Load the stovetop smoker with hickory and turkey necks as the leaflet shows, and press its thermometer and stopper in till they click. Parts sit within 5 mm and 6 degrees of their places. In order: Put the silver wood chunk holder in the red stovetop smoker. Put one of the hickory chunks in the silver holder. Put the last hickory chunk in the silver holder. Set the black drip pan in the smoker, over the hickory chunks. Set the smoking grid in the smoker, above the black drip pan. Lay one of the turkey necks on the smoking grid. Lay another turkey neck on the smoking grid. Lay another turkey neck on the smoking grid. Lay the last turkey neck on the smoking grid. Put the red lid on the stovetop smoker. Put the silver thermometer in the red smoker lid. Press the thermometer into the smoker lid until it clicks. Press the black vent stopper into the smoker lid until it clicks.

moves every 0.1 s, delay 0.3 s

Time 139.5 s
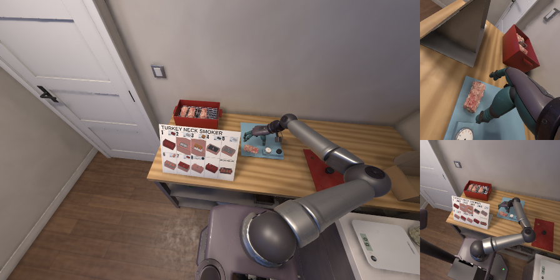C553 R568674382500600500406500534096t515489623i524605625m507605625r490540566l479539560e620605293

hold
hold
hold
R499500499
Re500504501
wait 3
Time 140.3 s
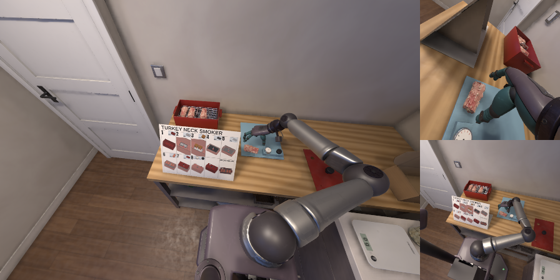C553 R568674382500600500405500532096t515489623i524605625m507605625r490540566l479539560e620605294

R499499499
hold
R499500498
R497503493
R496507488501501500500
R496512488
R498517491
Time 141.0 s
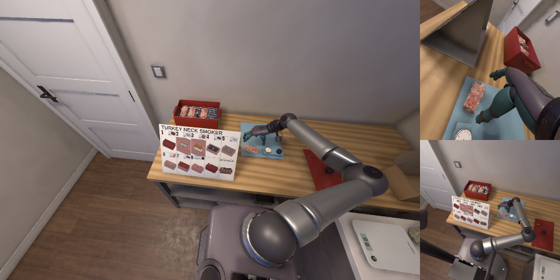C553 R568674382500600500405500532096t515489623i524605625m507605625r490540566l479539560e620606294

R499523496
R499528498
R499528499
R499524499e499514504
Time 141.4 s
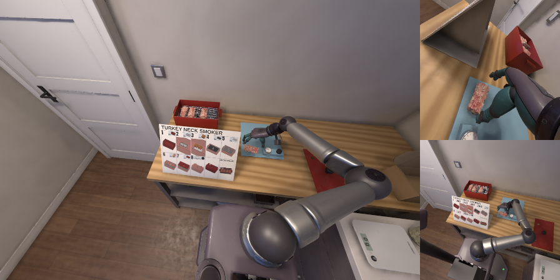C553 R567677379500600500406499533096t515489623i524605625m507605625r490540566l479539560e621606292

R499516499e500512501
R499509499
hold
Rt500510502i500495501m500494500
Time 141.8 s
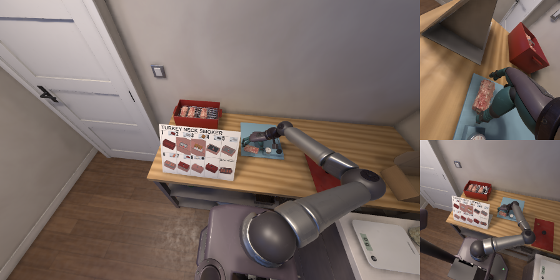C553 R567685379500600500406499533096t515489623i524605625m507605625r490540566l479539560e621610292

Rt500517501i500488501m500488500
Rt500515501i500488500m500488500
Rt500501500i500490499m500499500
Rt500504501i499501500m500498500
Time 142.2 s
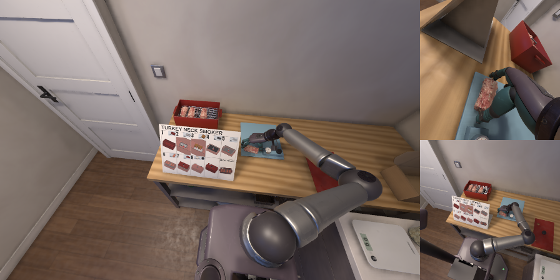C553 R567688379500600501406499533096t515490623i524604625m507604625r490540566l479539560e621613292

Rt500509502i499500502m500496501r500500498l500500498
Rt500516502i499500502m500494501r500500497l501500497
Rt500513501i500496501
Rt500511501i500494501r500500497l501501497
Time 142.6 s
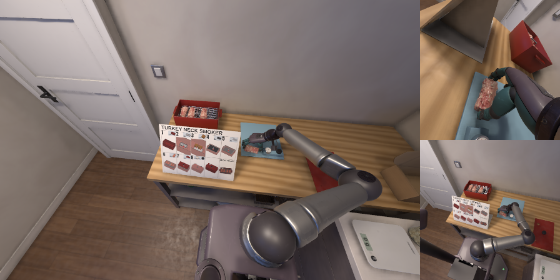C553 R567688379500600501406499533087t515495624i524595625m507599625r490540566l479539560e621613292

Rt500510501m500492500r500500497
Rl500500498
Rr500500497l500500498
hold
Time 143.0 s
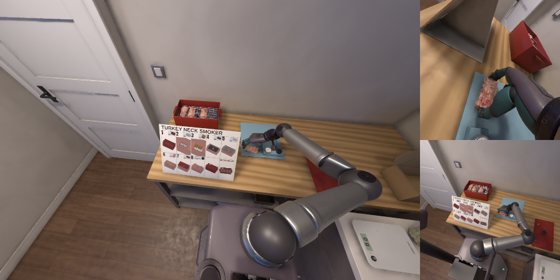C553 R567688379499600501406499533085t515499625i524598626m507600626r490540563l479540556e621613292

R499498499i500496501r500501497l500501498
R498489500500501499500
R495478503500503499500
R487467512500508500500m499494500r499501498l500501498
R478461522500514500500
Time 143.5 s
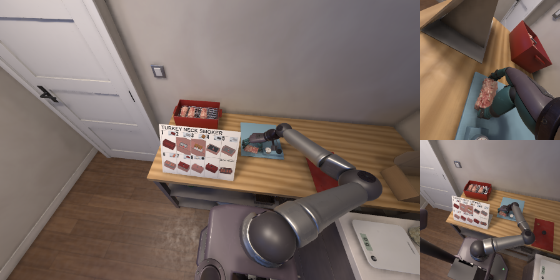C553 R567687379499600500406499533085t515498625i524597626m507599625r490541559l479540553e621613292

R469462531500519500500e486468522
R464465536500522500500
R461468538500523500500m500494500r500502499
R460469539500524500500
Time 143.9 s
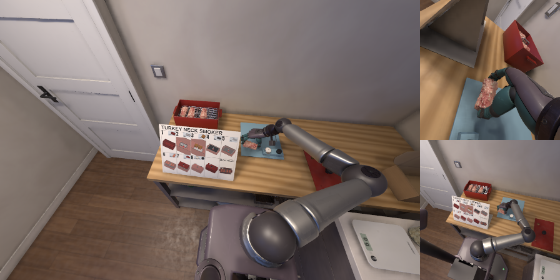C553 R563679383500600500409500541085t515498625i524597626m506599625r490542557l478541551e620607294

R460470540501524500500
R459470540501524500500
R460472540501525500500
R459472540501525500500e451458532
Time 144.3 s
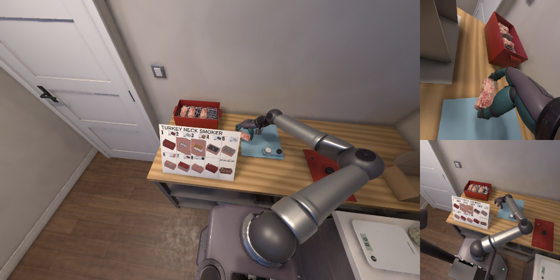C553 R552669395500600499421501562085t515499625i524597626m506599625r490543556l478541551e614595302

R460473540501525500500e446461531
R459473541501525500500
R459475541501525500500
R459477541501525500500
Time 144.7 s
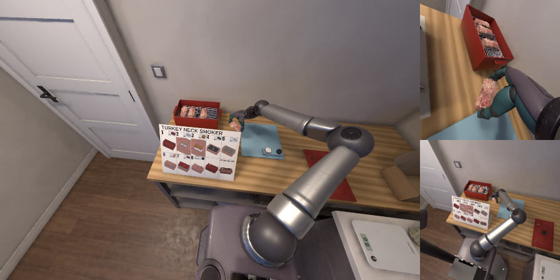C553 R540661407501600499440501580085t515499625i524597626m506599625r490543556l478541551e601581313

R459482542501525500500
R459488542501526500500
R458493543501526500500
R458497542501526500500e432512530
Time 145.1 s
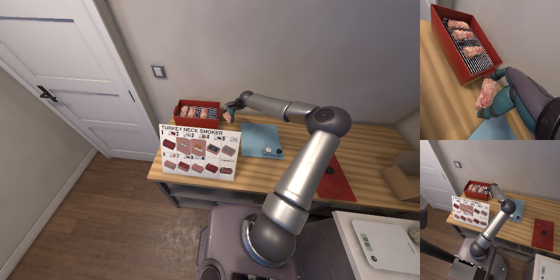C553 R528654420501600499462501593085t515499625i524597626m506599625r490543556l478541551e583571322

R459501541501526500500e434522529
R462504538501524500500
R468506532501521500500
R475506524501516500500
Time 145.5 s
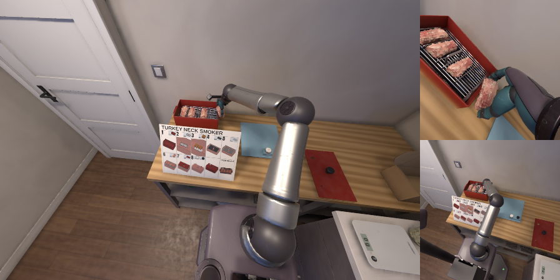C553 R516652433500600499489501599085t515499625i524597626m506599625r490543556l478541551e562570331

R485504514
hold
R498499502500502500500
hold
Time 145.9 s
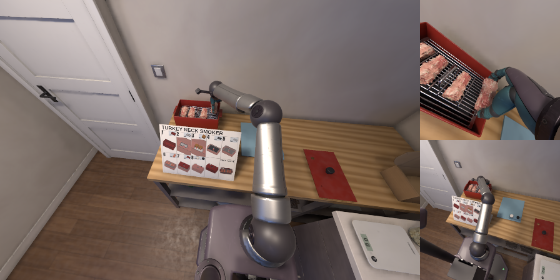C553 R506654443500600500510500599085t515499625i524597626m506599625r490543556l478541551e546578338

R500499499
hold
R501500498
R502506498501500500500
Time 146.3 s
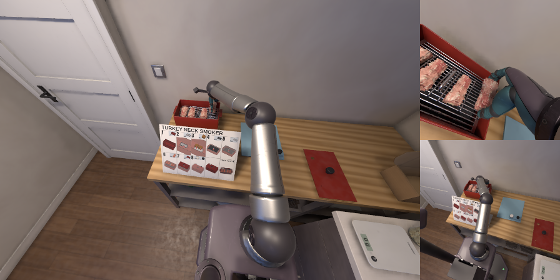C553 R504655445500600500513500599085t515499625i524597626m506599625r490543556l478541551e542581339

R503513498502499500500
R503523499
R502531499501499500500
R501534499
R501532498
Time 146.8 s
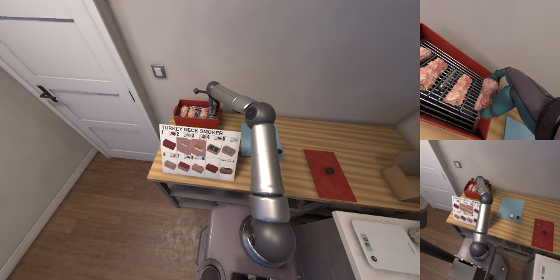C553 R505656445500600500513500599085t515499625i524597626m506599625r490543556l478541551e542581339

R501526498
R501518498
R501511498
hold
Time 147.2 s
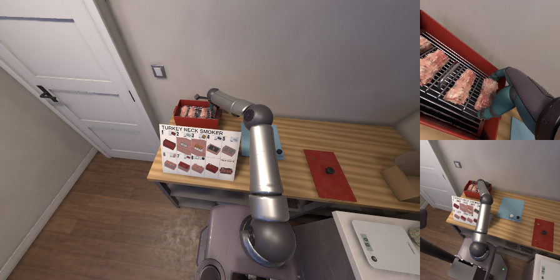C553 R505666445500600501512499599085t515499625i524597626m506599625r490543556l478541551e541585341

hold
hold
Rt499505500i500498500m500497500
Rt501500500i500499500m500499500
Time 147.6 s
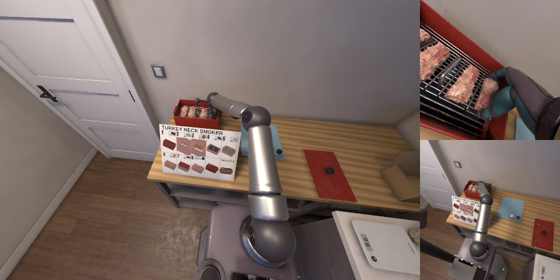C553 R505671445500600501512499599085t515499625i524597626m506599625r490543556l478541551e540587341

Rt500498500i500502500m500502500
Rt500496500i500504500m500504500
Rt500493499i500506499m500506500r500499502l500499501
R501499499t500493499m500505500r500496503l501497503
Rm500502500r500499505l500498505
Rr500499503
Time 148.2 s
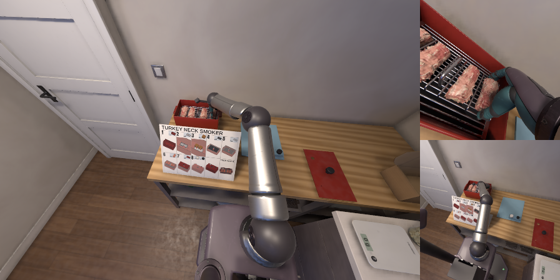C553 R505671445500600501512499599092t515495624i524601626m506602625r490543556l478541551e540587341

Ri500501500r500501505l500500503
Rr500499505l500501503
R501492498r500499505
R502481498l501500502
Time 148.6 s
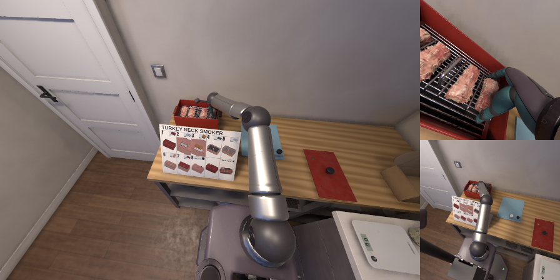C553 R505671445500600501512499599096t515489623i524604625m506605625r490541560l478539555e540587341

R510468493500499500500t500510501i500489500m500488500l501499502e514482494
R523458485500497500500t500511501
R539459476500496500500t500514501i500490500m500488500
R552467468500494500500t500511500i500490500m500488500
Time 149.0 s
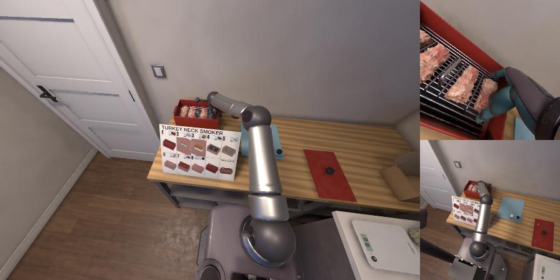C553 R505669444500600501512499599096t515489623i524603625m506605625r490540566l478540558e541586341

R560480463500493500500t500511500i500490500m500489500
R564493460499493500500t500502500i500498500m500499500e554468470
R566500459499493500500t500507500i500497500m500497500r500501498l500501498e555475469
R566504459499492500500t500499500i500500499m500499500r500501500l500501500
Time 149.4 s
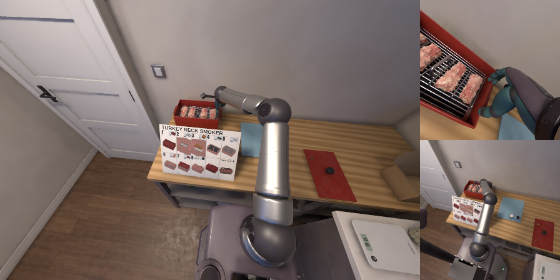C553 R516657438500600501508499600069t515505625i524588626m506588625r490540566l479539559e550575336

R567506459500492500500t500498500i500500501m500499500
R566506458500492501500t500489500i500509501m500509500r500500501l500500501
R567507458500492501500t500483499i500516500m500518500
R567507458500493500500t500483499i500517499m500519500e557501462
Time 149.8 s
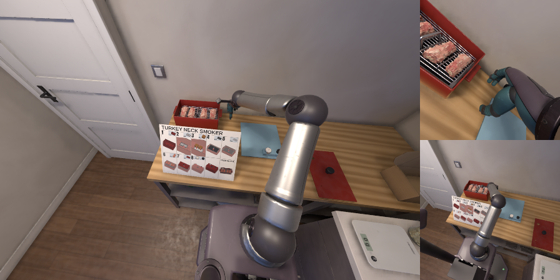C553 R535657426501600501500499600060t515509625i524584625m506584625r490541565l478540559e566565326

R567507459499493500500i500512498e559507459
R566507459499493500500e560513457
R566506459500492500500
R566506459500492500500
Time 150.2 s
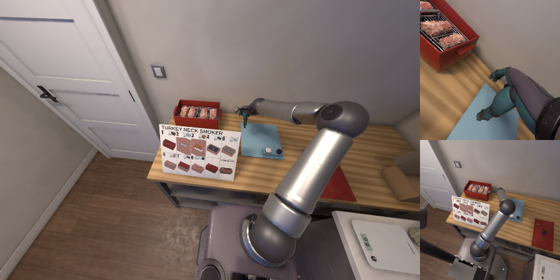C553 R556659414500600501492499600096t515491624i524601625m506603626r490541566l478540559e582562315

R566506459500492500500t500515501i500486501m500489500
R566506459500492500500
R566506459500492500500t500514500i500487500m500489499e549538444
R566507459500492500500t500510500i500490500m500489500e544541444
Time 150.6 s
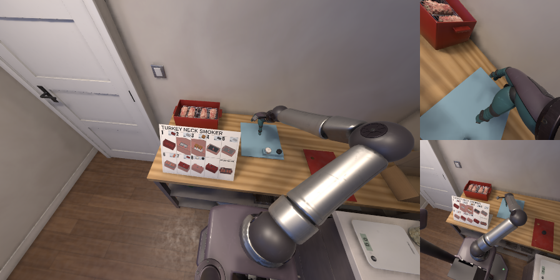C553 R575662402500600501484499599096t515489623i524605625m506605626r490541566l478540559e599566302

R566507459500492500500t500506500i500496500m500488500e538543445
R566507459500493500500t500506500i500495500m500494500e531541448
R566507459500493500500i500496500m500495500e526542450
R566506459500492500500t500503500i500499500m500499500
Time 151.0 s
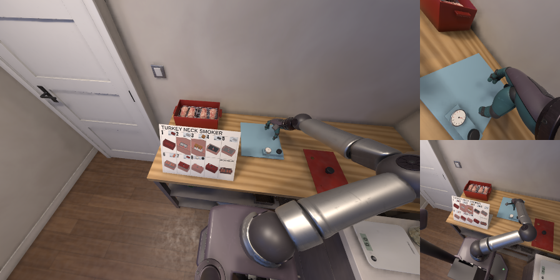C553 R595664390500600501476500597067t515507624i524587626m506590625r490541566l478540559e614576285

R566506459500492500500t500508500i500497500m500496500r500500498l501500498
R566507459500492500500t500502500i500499500m500499500r500499500l501500500
R565507459500492500500t500499500m500499500
R565507459499492500500r500500501e506530475
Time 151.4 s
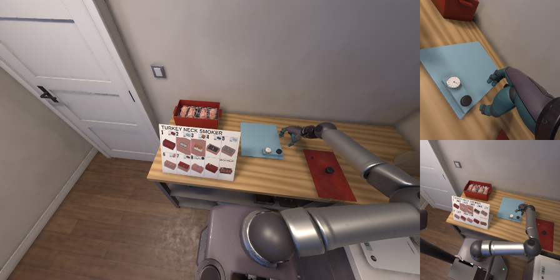C553 R616666378500600501468499595057t515512624i524583626m506584625r490541566l478540559e623588269

R565506459499492500500t500497500e505530481
R565507459499493500500
R565507459500493500500
R564507459500493499500
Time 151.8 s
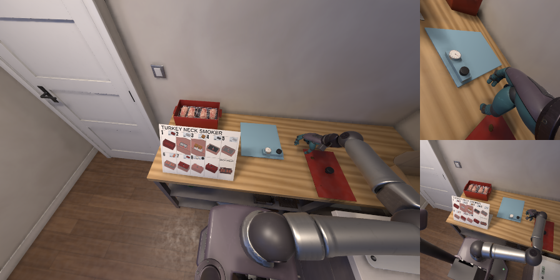C552 R636668366500600500460500592055t515512624i524582626m506582625r490540566l479540559e626598259

R563506460500492500500
R561506461500492499500
R555506465500493500500
R545505471500495499500
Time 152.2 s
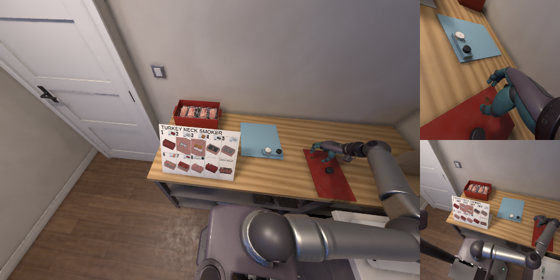C552 R656671353500600500453500589056t515512624i524582626m506582625r490540566l479540559e627606256

R531503479500496500500
R517501487
hold
hold
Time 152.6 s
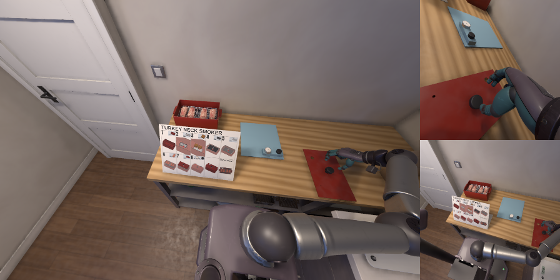C552 R672673343500600500447500585056t515512624i524582626m506582625r490540566l479540559e627611260

hold
hold
R494503497499500499500e500503492
R490507496
R490513495
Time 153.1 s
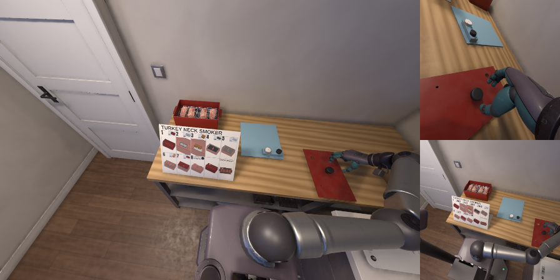C552 R675673341500600500446499584056t515512624i524582626m506582625r490540566l479540559e627612262

R493517496
R496522498
R498526499
R499526500
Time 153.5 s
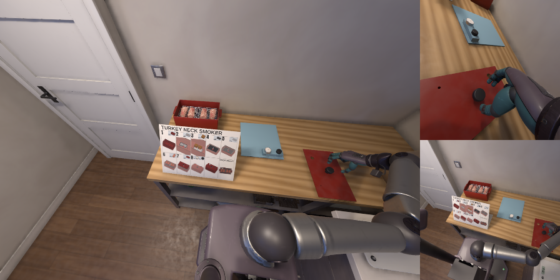C552 R674675340500600499446501584056t515512624i524582626m506582625r490540566l479540559e628613260

R499524500
R499516500
hold
hold
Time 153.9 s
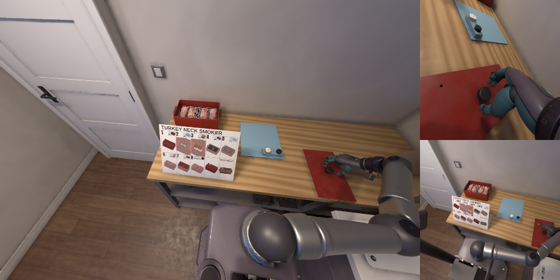C552 R673682340500600499446501584056t515512624i524582626m506582625r490540566l479540559e627616260

Rt500506500i500494500m500494500
Rt500512500i500488500m500488500
Rt500512500i500488500m500488500
Rt500511500i500487500m500488500
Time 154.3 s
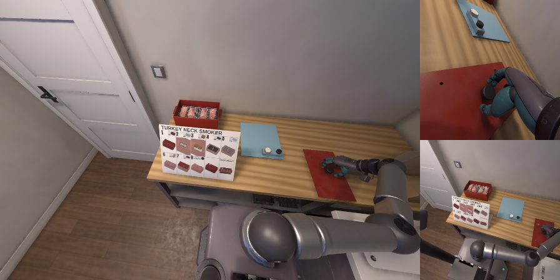C552 R673687340500600499446501584056t515512624i524582626m506582625r490540566l479540559e627619260

Rt500510500i500499500m500495500
Rt500505499i499495499m500497499
Rt502520494i498489497m500491496r500500497l500500498
Rt503532487i498481494m499483492
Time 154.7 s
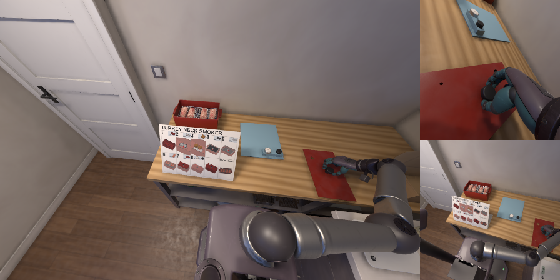C553 R673687340500600499446501584035t515522625i524572626m506571626r490540566l479540559e627619260

Rt504535486i498479493m499481492r500500497l500500497
Rt504536485i497477493m499480492r500500497
Rt504536486r500500497l501501498
Rm500481493r500500497l501501498
Rr500500497l500501498
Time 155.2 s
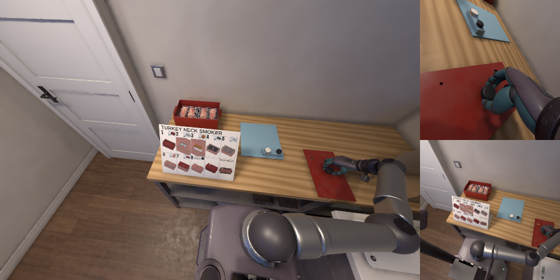C553 R673687340500600499446501584031t515524624i525570625m505570625r490540563l479540557e627619260

hold
Ri497478493r500501497l500500498
hold
Rl500501498
R499497499
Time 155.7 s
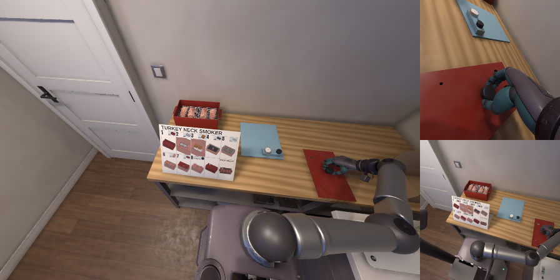C553 R673687340500600499446501584031t515524624i524570626m505569625r490540559l479541554e627619260

R497488500500501500500r499501499
R492477504500503500500
R479467515500508499500e500479482
R464462526501513499500t504537485r500501499l500500499
R452463536501518498500
R444467541501520499500
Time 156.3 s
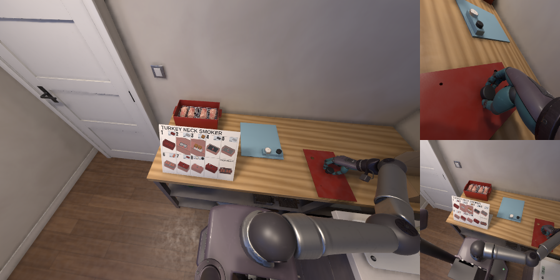C553 R672685340500600499447501585031t515524624i524570626m505569625r490542557l478542552e627617259

R441472544501521499500
R440475544501522499500e495458504
R439477545501522499500e492452514
R439477545501522499500e488445525
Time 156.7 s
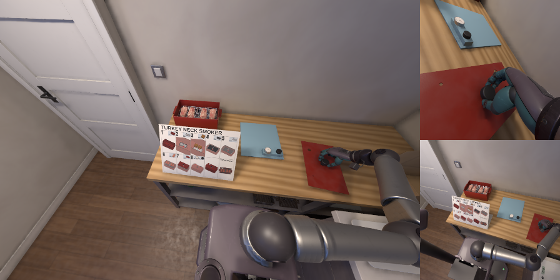C553 R661675350502600499460502592031t515524624i524570626m505569625r490542556l478542551e627608253

R439478545501522499500e482437537
R439479545501522499500e474432548
R439480545501522499500e464429558
R439480546500522499500e452429567
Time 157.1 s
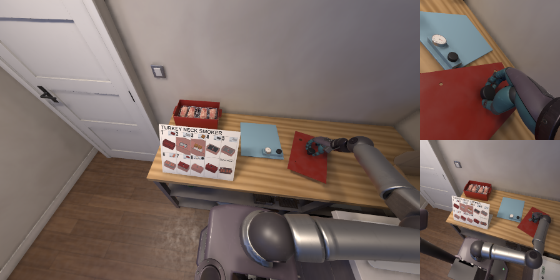C553 R643669364503600499482502598031t515524624i524570626m505569625r490542556l478542551e625594256

R439480546500523499500e441432572
R439479546500523498500e432440573
R440478546501523498500
R440478546501523498500
